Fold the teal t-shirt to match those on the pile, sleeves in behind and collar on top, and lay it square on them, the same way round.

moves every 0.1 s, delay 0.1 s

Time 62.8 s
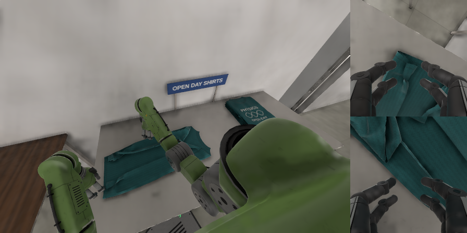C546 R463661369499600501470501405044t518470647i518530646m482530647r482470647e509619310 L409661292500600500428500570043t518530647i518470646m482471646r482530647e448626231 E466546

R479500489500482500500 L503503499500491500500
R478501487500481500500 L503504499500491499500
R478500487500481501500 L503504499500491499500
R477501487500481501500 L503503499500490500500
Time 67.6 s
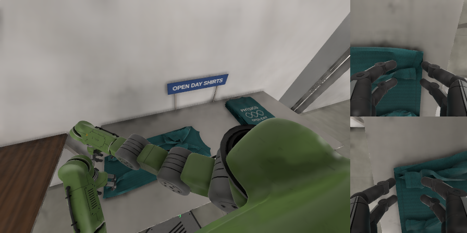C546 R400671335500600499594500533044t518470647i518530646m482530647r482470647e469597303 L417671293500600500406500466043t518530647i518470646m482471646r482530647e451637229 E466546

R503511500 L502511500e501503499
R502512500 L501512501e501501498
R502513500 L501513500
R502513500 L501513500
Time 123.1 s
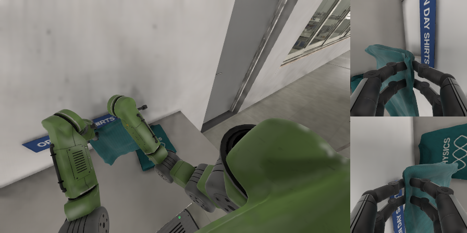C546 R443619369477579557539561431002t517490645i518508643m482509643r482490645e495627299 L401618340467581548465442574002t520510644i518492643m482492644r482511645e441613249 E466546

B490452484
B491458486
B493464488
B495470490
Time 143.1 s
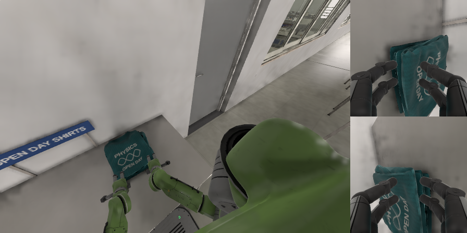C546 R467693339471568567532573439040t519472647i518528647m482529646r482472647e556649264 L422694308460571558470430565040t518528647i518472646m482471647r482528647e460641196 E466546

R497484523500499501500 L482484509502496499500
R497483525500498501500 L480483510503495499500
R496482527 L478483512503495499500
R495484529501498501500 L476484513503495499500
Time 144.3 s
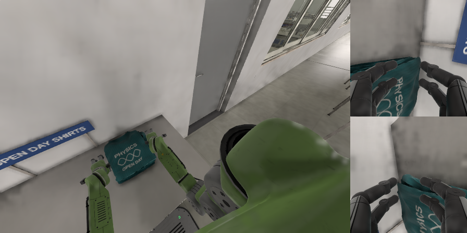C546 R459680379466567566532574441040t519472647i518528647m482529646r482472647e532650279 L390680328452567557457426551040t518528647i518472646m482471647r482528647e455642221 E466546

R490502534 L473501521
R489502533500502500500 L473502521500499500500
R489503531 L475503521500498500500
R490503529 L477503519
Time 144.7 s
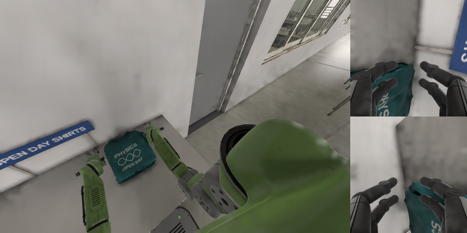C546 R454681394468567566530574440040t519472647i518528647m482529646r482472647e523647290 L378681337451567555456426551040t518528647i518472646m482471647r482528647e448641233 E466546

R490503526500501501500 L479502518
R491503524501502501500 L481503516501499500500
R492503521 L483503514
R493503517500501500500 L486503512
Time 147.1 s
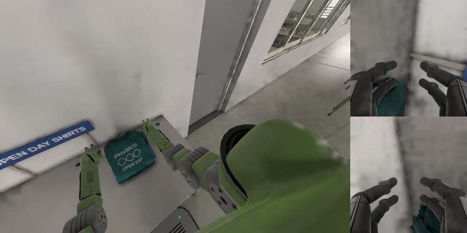C546 R444698417469567567528574439040t519472647i518528647m482529646r482472647e507632315 L361694353450567555455426550040t518528647i518472646m482471647r482528647e433633255 E466546

R499506500 L500508501
R498505498501499500500 L502507501
R496505495 L504505501500501500500
R494504494500499500500 L506505502
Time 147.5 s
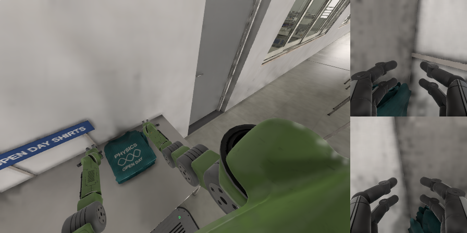C546 R443700417469567568529575440040t519472647i518528647m482529646r482472647e505629317 L361698354450567555456425550040t518528647i518472646m482471647r482528647e432633256 E466546

R494502494500498500500 L506503503500502500500
R494500494500498500500 L506501504
R494500493500498500500 L506500504
R493499494500498500500 L506500504500501500500
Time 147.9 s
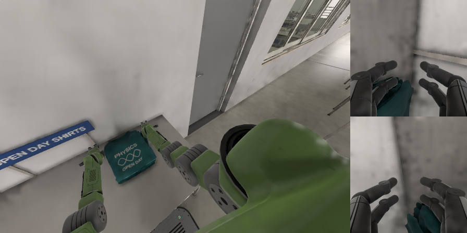C546 R440701415467567567530574440040t519472647i518528647m482529646r482472647e504629316 L363699356451567556457425551040t518528647i518472646m482471647r482528647e432632257 E466546

R493500494500498500500 L506500503500502500500
R493500494500498500500 L506500503
R494500494500498500500 L506500503500501500500
R494500494500498501500 L506500504500501500500
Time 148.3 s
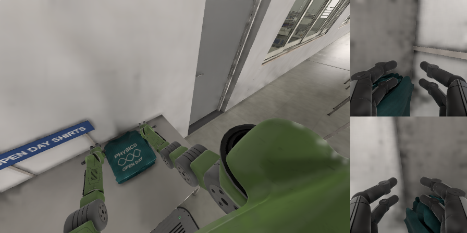C546 R436701412465567566532574441040t519472647i518528647m482529646r482472647e503629316 L365699358452567557458426552040t518528647i518472646m482471647r482528647e432632258 E466546

R494500494500498501500 L506500504
R494500494500498500500 L506500503500501500500
R494500495 L506500503
R494500495500499500500 L505500503501501500500
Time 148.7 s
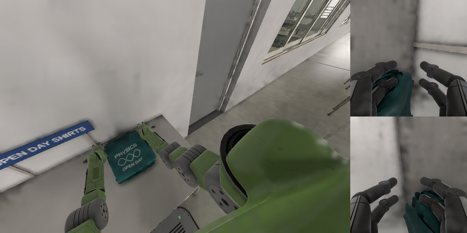C546 R433701411463567565533574442040t519472647i518528647m482528646r482472647e502629315 L368698359453567558459426553040t518528647i518472646m482471647r482528647e433632259 E466546

R495500494500499500500 L504500503501501500500m500501499
R496500495500499500500 L504501502500501500500
R498500496
Rm500502501
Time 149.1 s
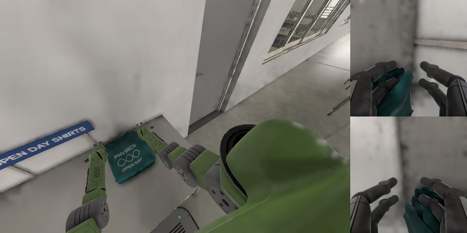C546 R431701409462567564535574443040t519472647i518528647m482527646r482472647e501628315 L369699361454567558459426553040t518528647i518472646m482472646r482528647e433631260 E466546

R500501498
hold
hold
Rm500503500
Lm500500501
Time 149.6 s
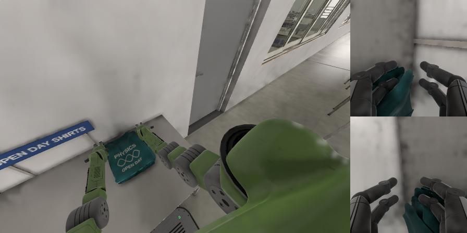C546 R431701409462567564535574443040t519472647i518528647m482527647r482472647e501628315 L369699361454567558459426553040t518528647i518472646m482472646r482528647e433631260 E466546

hold
L500499498
hold
Rm500504501
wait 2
R504501500m500504500 L498501497
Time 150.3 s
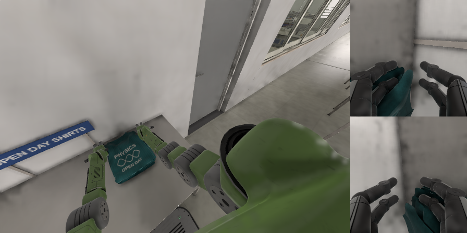C546 R431701409462567564535574443040t519472647i518528647m482528647r482472647e501628315 L369698361454567558459426553040t518528647i518472646m482472647r482528647e433632260 E466546

R507501503500501500500 L496501495m500500499
R510500505500502500500 L494500494500499500500
R510499506500502500500m500500499 L494499493
R512499506500502500500m500498500 L494500493500499500500
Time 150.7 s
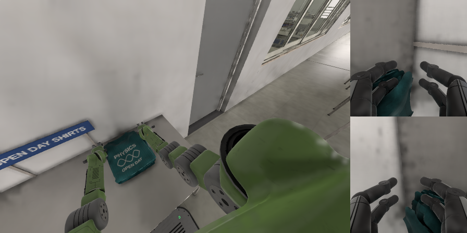C546 R434701411463567564534574442040t519472647i518528647m482531647r482472647e502628316 L367698359453567558459426553040t518528647i518472646m482472646r482528647e433632259 E466546

R512499506500502500500m500497500 L493500492500498500500
R513499505500503500500 L493500492
R512499505501503500500 L494500491500499500500
R511499504501502500500 L494499491500498500500
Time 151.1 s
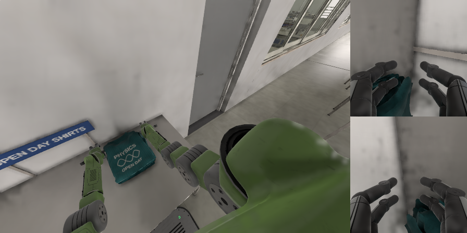C546 R438701414466567566532574441040t519472647i518528647m482528647r482472647e504629316 L364698356452567557458426552040t518528647i518472646m482472646r482528647e432632257 E466546

R510499502500502500500 L495499492
R509498499500503500500 L497499493500499500500
R508497497 L499498493500499500500
R508494494 L502495490
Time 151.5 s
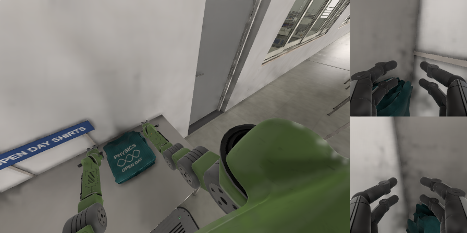C546 R442700415468567567530574440040t519472647i518528647m482528647r482472647e506631315 L362698353451567556457426551040t518528647i518472646m482472646r482528647e432633255 E466546

R509491490500501500500 L505493487500498500500
R512488486 L507489485
R514484484 L509485483
R515482483 L511484481
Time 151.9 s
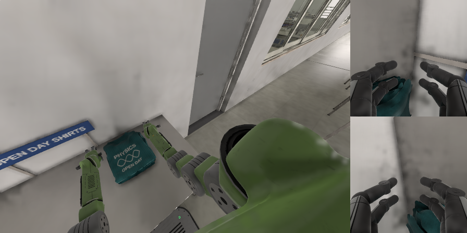C546 R447696410469567567529574440040t519472647i518528647m482528647r482472647e511637309 L364694348450567555456426550040t518528647i518472646m482472646r482528647e436636250 E466546

R515481482 L512484481501499500500
R515481481500501500500 L513483481
R515481481 L513483481500499500500
R515482482e513511483 L512484482
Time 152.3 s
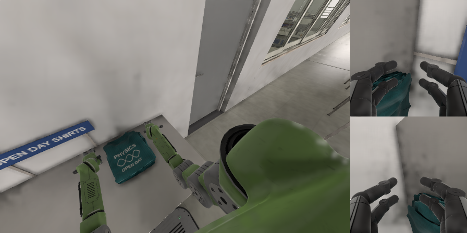C546 R453687403469567567529574439040t519472647i518528647m482528647r482472647e518643300 L369686340450567555455425549040t518528647i518472646m482472646r482528647e441639241 E466546

R514483483e511509485 L512485483e510500485
R512485485e509506488 L511486485
R510487487e507503490 L510488488500499501500
R506493492e504502495 L506494493
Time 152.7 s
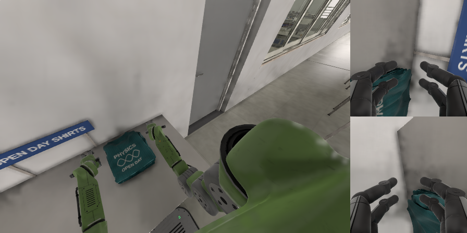C546 R458680396469567567529574439040t519472647i518528647m482528647r482472647e523646293 L374679333450567555455426549040t518528647i518472646m482472646r482528647e446640234 E466546

Re501500499
L500501500
R500501500
hold
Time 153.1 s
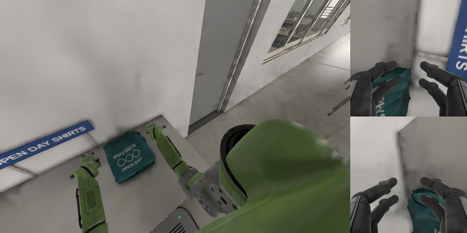C546 R459679395469567567529574439040t519472647i518528647m482528647r482472647e524647291 L375678332449567554455425549040t518528647i518472646m482472646r482528647e447640232 E466546

hold
hold
R502499499 L501500498
L501500499
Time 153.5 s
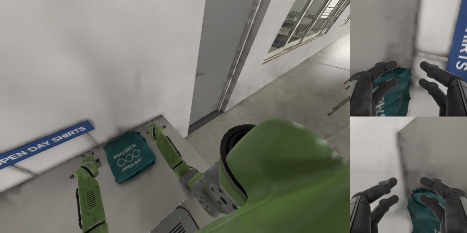C546 R459678395469567567529574439040t519472647i518528647m482528647r482472647e524647291 L375678332449566554455425549040t518528647i518472646m482472646r482528647e447640232 E466546

hold
R500501499
hold
R495501499 L501501503
R487500499 L501501512500501500500
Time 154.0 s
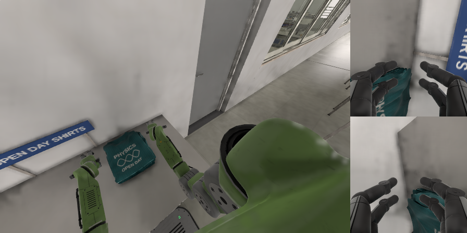C546 R459678395469567567529574439040t519472647i518528647m482528647r482472647e524647291 L375678332449567554455425549040t518528647i518472646m482472646r482528647e447640232 E466546

R480500499501499501500 L501501519
R476501500501498501500 L501501523501501500500
R474502500 L501501524501502500500
R473501500501498501500 L502501525
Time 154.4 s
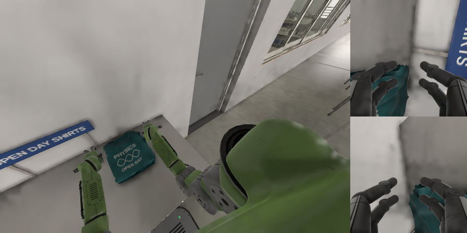C546 R450678395468566568529575441040t519472647i518528647m482528647r482472647e521645293 L375679341450566555456425549040t518528647i518472646m482472646r482528647e445639238 E466546

R473502499501498501500 L502502525501502500500
R472502499501497500500 L502503525
R472502499501497500500 L502503525501502501500
R473503499501497501500 L501503525501502501500
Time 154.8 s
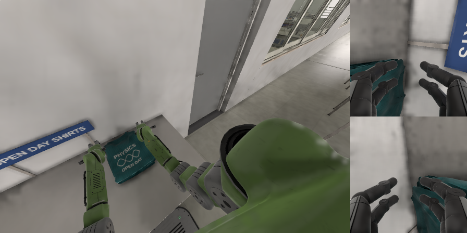C546 R438679395465565567531576443040t519472647i518528647m482528647r482472647e514643297 L376679352451566557457425550040t518528647i518472646m482472646r482528647e442636246 E466546

R475504499 L501505524501502501500
R476504499500497501500 L502505523501503500500
R478504499501497501500 L502505520501503500500
R480505499501497501500 L502505518501502501500
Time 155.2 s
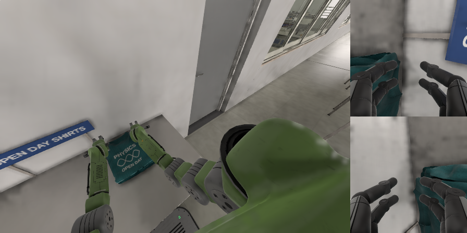C546 R427681395462564566532577444040t519472647i518528647m482528647r482472647e508639300 L376681363452565560460424550040t518528647i518472646m482472646r482528647e439633255 E466546

R483506499501497501500 L503506515501502501500
R487506499501497501500 L503507512501503500500
R491508498 L503509509501502500500
R492511499 L502511506
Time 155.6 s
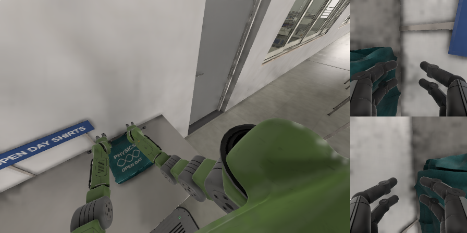C546 R420683395459563566533578447040t519472647i518528647m482528647r482472647e504637302 L377684369454563562462423551040t518528647i518472646m482472646r482528647e437630261 E466546

R494514499 L503512505
R497514499 L503512503
R501513499500499500500 L504512502
R502510500 L504510502
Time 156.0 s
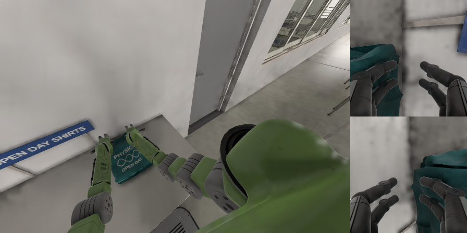C546 R418689395459563566534578447040t519472647i518528647m482528647r482472647e501635304 L378689372454563562462422551040t518528647i518472646m482472646r482528647e437629264 E466546

R504509501 L505508503
R505508502 L505508502
R506508503 L505506502
R505507503 L505506502
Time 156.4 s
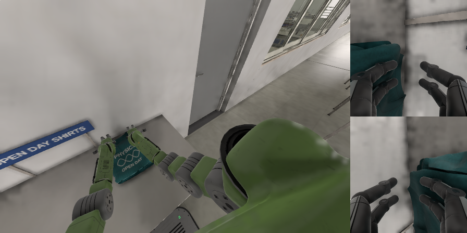C546 R419693396458563565534578447040t519472647i518528647m482528647r482472647e501634305 L379693373454563562462422551040t518528647i518472646m482472646r482528647e437628266 E466546

R505506503 L504506502
R505506502 L504506501
R504505501 L503505500
R503504501 L502504501m500500501
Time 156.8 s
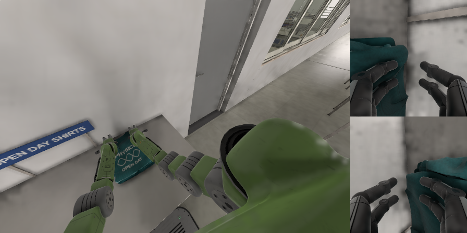C546 R421695397458563565534578447040t519472647i518528647m482528647r482472647e502634306 L381695374454563562462423551039t518528647i518472646m482472646r482528647e437627268 E466546

R502504501 L502505500
R502504500 L502504499i500499501m500499501
R501504500 L502504499
R501504500 L502504500
